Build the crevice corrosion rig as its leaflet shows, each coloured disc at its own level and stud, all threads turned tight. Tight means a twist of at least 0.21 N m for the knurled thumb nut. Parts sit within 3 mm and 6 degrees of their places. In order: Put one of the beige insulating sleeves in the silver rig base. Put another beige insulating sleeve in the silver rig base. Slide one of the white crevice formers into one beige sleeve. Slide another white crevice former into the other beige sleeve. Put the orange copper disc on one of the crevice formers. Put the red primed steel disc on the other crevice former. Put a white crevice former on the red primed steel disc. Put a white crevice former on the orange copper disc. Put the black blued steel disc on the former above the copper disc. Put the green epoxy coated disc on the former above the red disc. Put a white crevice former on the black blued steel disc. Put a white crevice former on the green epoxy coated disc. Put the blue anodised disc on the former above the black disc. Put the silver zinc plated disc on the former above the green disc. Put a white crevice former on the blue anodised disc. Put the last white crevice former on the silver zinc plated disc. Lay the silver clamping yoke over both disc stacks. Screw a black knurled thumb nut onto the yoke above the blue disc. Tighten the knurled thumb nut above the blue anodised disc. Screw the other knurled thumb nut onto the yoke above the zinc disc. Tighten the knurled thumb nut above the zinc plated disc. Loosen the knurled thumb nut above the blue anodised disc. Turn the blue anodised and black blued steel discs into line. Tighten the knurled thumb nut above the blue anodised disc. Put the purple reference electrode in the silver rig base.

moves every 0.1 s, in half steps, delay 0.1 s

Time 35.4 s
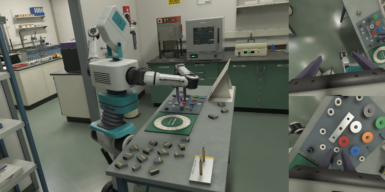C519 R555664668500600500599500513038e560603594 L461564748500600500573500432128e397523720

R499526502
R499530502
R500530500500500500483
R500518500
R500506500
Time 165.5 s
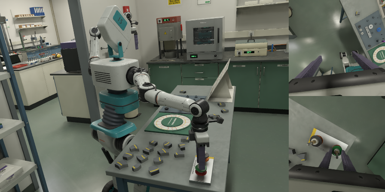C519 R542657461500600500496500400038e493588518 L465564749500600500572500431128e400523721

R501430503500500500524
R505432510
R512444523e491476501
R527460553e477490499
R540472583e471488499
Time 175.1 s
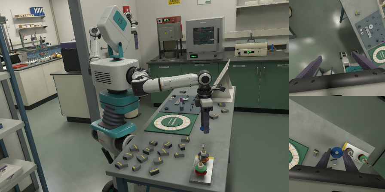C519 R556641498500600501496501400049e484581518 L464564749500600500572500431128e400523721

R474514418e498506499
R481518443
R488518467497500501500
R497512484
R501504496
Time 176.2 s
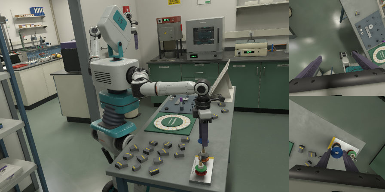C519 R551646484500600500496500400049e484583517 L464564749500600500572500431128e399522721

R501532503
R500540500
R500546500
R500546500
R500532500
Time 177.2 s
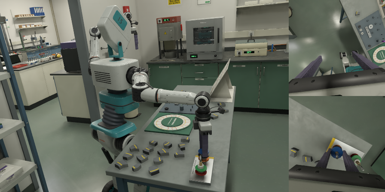C519 R551659485500600500496500400049e484588517 L465564749500600500572500431128e399522721

hold
hold
hold
hold
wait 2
R500484500e503500499
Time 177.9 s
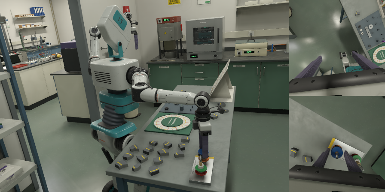C519 R551659485501600500496500400062e484588517 L464564749500600500572500431128e399522721

R500466500499500502500e502492501
R500444500
R501428503
R504432514
R510446533
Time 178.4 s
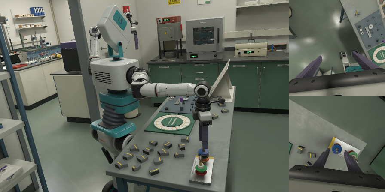C519 R552644486500600500496500400062e484582517 L464564749500600500572500431128e399522721

R523460566500500500500e499484502
R533474599e502496501
R535484619e508496501
R537492626e521496501
R536498628e529498501
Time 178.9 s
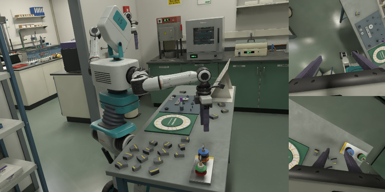C519 R559637509500600499496499400062e484579518 L464564749500600500572500431128e400523721

R534500629e539500502
R529502629e545498504
R527504629e554498507
R527508629e566502511
R525508630e573506515
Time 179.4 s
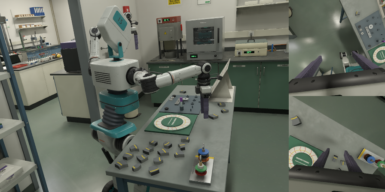C519 R569638548500600499496499400062e500578519 L464564749500600500572500431128e400523721

R520510631e577504521
R519510630e582508527
R517512630e591514538
R515512629
R510512630
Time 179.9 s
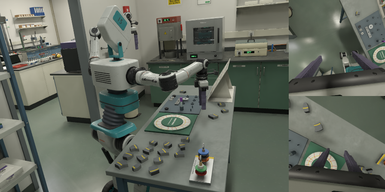C519 R574641584500600499496499400062e525581529 L465564749500600500572500431128e400523721

R508514631
R506516630
R504516630
R502516629
R500516630
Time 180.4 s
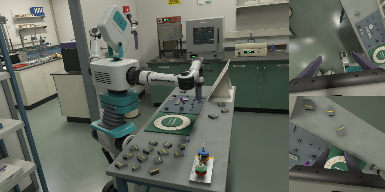C519 R575645617499600499496499400062e545587546 L465564749500600500572500431128e400523721

R497518632e557522609
R493520630
R492518628
R489522629
R488524628
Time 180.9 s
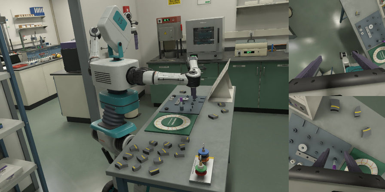C519 R574650653499600499496499400062e560594578 L465564749500600500572500431128e400523721

R486524628
R484526625
R484528621
R484530606
R487528586
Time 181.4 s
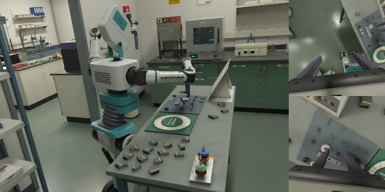C519 R569657687499600499496498400062e559598612 L465564749500600500572500431128e400523721

R492526558
R497524535
R499516516
R500506506
hold
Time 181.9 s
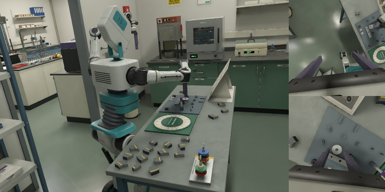C519 R567663699500600499496499400062e554600626 L465564749500600500572500431128e400523721

hold
hold
R503516499
R503530499503500499500
R503540499
R500540500500500500482
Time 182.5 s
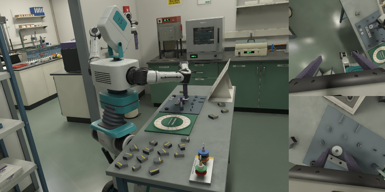C519 R568667699500600500496500400062e555602625 L465564749500600500572500431128e400523721

R500526500
R500510500
hold
hold
hold
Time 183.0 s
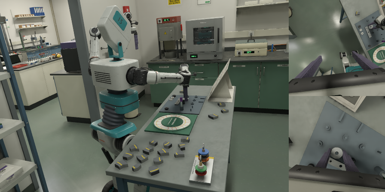C519 R568672699500600500496500400049e554604625 L464564749500600500572500431128e400523721

hold
R500500500500500500492
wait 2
R500488500
R500472500
R501452498
R501440492
R507442466
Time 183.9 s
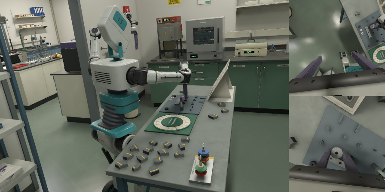C519 R568663698500600500496500400049e555600624 L464564749500600500572500431128e400523721

R512450437
R518460407
R518466386
R519472378
R517478377
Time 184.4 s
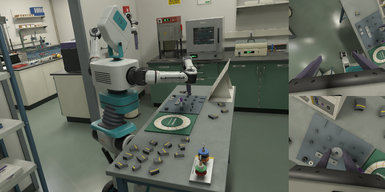C519 R572652676501600501496501400049e561597605 L465564749500600500572500431128e400523721

R513480376
R512482373
R512484373
R509486375
R507486374
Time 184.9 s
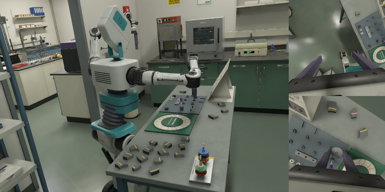C519 R575647638501600501496501400049e556593566 L465564749500600500572500431128e400523721

R504488373
R501488374
R499488374
R499490374
R497490375e416472422
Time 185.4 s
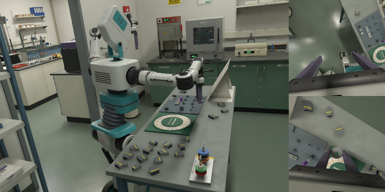C519 R576643603501600501496501400049e537584538 L465564749500600500572500431128e400523721

R492490375e414478434
R490492375e413480444
R488492374e411480452
R486492375e414486461
R486492375e418490469
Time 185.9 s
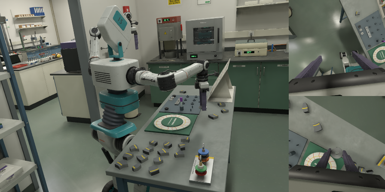C519 R573641572500600501496501400049e517579525 L465564749500600500572500431128e400523721

R484494375e427490478
R480496376e430492483
R477496377e435498487
R475496378e446504491
R473496377e456502494
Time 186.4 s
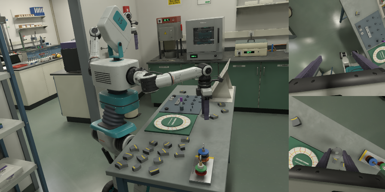C519 R567640537500600501496501400049e496578519 L464564749500600500572500431128e400523721

R471498377e457500496
R468498378e469500498
R468498378e479498499
R466500379e485500499
R461502380e492500499
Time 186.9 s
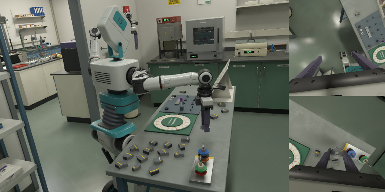C519 R559640503500600502496502400049e486578518 L464564749500600500572500431128e400523721

R461504380e500504500
R461506382e515506499
R461508388
R466510405
R472514424
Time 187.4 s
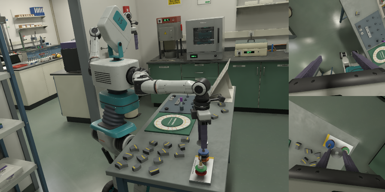C519 R546642470501600502496502400049e489580518 L465564749500600500572500431128e400523721

R480516445
R488514465
R497510484497500501500
R501504496
hold
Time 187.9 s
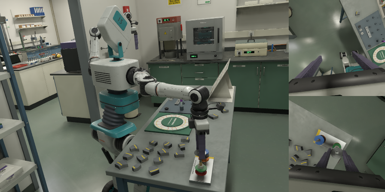C519 R543645461500600500496500400049e494581518 L465564749500600500572500431128e400523721

hold
hold
R500510500
R500522500
R500532500
R500540500
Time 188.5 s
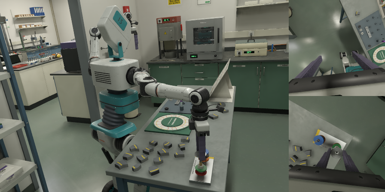C519 R543647461500600500496500400049e494583518 L464564749500600500572500431128e400523721

R500546500
R502546501
R502532501
R500516500
hold
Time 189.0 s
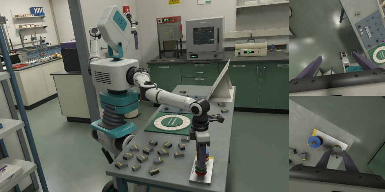C519 R543659461500600500496500400049e494588518 L465564749500600500572500431128e400523721

hold
hold
R500500500499500502513
hold
hold
